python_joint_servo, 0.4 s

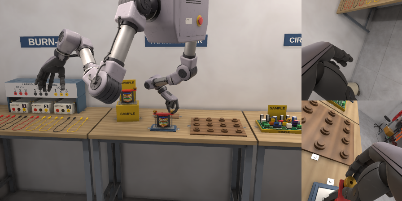R joints 8 12 66 2 -110 164, 298 -422 119, -1 0 -100, -98 -18 1, 18, tips 15 30 124, 22 62 125, 5 63 125, -12 42 56, -28 40 51. L joints -10 35 139 14 -100 15, 361 395 415, -16 28 -95, -99 -2 16, 96, tips 15 12 123, 26 -105 124, 5 -106 125, -16 -106 122, -40 -102 103. Torso joints 781. Base. Camera -731 1126 686, 59 -76 -26, -79 -61 -2
right.servo_j([0.134, 0.208, 1.149, 0.041, -1.921, 2.864])
right.gripper.move(0.018)
right.move_thumb(0.015, 0.030, 0.124)
right.move_index(0.022, 0.062, 0.125)
right.move_middle(0.005, 0.063, 0.125)
right.move_ring(-0.012, 0.042, 0.056)
right.move_little(-0.028, 0.040, 0.051)
left.servo_j([-0.169, 0.602, 2.427, 0.244, -1.753, 0.257])
left.gripper.move(0.096)
left.move_thumb(0.015, 0.012, 0.123)
left.move_index(0.026, -0.105, 0.124)
left.move_middle(0.005, -0.106, 0.125)
left.move_ring(-0.016, -0.106, 0.122)
left.move_little(-0.040, -0.102, 0.103)
torso.move(0.781)
base.move(0.000, 0.000, 0.000)

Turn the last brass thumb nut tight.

right.servo_j([-0.004, 0.126, 1.283, -0.328, -1.739, 2.358])
right.gripper.move(0.022)
right.move_thumb(0.015, 0.027, 0.124)
right.move_index(0.022, 0.065, 0.125)
right.move_middle(0.005, 0.066, 0.125)
right.move_ring(-0.011, 0.041, 0.056)
right.move_little(-0.027, 0.039, 0.052)
left.servo_j([-0.171, 0.604, 2.427, 0.245, -1.752, 0.258])
